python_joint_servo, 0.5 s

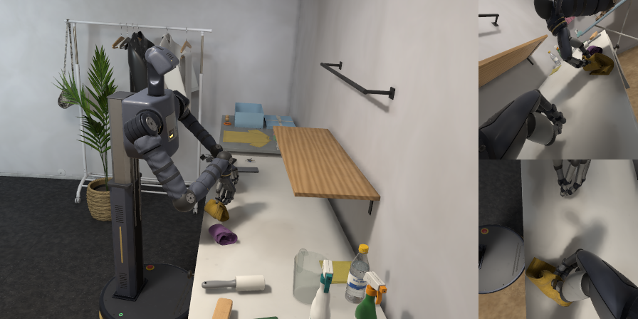R joints 33 8 -64 104 34 -106 12, 343 -3 175, -26 -46 -85, 43 73 -53, 2, tips 17 44 122, 20 61 126, 4 60 125, -13 54 122, -27 55 109. L joints -33 64 -11 115 -54 15 93, 350 240 156, 26 -29 -92, -63 68 -39, 0, tips 10 -42 121, 21 -48 125, 4 -51 126, -13 -51 122, -27 -53 109. Torso joints 751. Base. Camera 683 -1699 1042, -14 93 -35, 98 17 6
right.servo_j([0.581, 0.143, -1.112, 1.816, 0.586, -1.843, 0.201])
right.gripper.move(0.002)
right.move_thumb(0.017, 0.044, 0.122)
right.move_index(0.020, 0.061, 0.126)
right.move_middle(0.004, 0.060, 0.125)
right.move_ring(-0.013, 0.054, 0.122)
right.move_little(-0.027, 0.055, 0.109)
left.servo_j([-0.575, 1.124, -0.195, 2.000, -0.937, 0.262, 1.619])
left.gripper.move(0.000)
left.move_thumb(0.010, -0.042, 0.121)
left.move_index(0.021, -0.048, 0.125)
left.move_middle(0.004, -0.051, 0.126)
left.move_ring(-0.013, -0.051, 0.122)
left.move_little(-0.027, -0.053, 0.109)
torso.move(0.751)
base.move(0.000, 0.000, 0.000)

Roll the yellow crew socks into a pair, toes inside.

right.servo_j([0.734, 0.032, -1.248, 1.553, 0.721, -1.848, 0.192])
right.gripper.move(0.000)
right.move_thumb(0.021, 0.077, 0.102)
right.move_index(0.020, 0.036, 0.115)
right.move_middle(0.005, 0.050, 0.120)
right.move_ring(-0.013, 0.053, 0.122)
left.servo_j([-0.567, 1.121, -0.201, 1.998, -0.938, 0.266, 1.619])
left.move_thumb(0.009, -0.043, 0.120)
left.move_index(0.021, -0.047, 0.124)
left.move_middle(0.004, -0.050, 0.125)
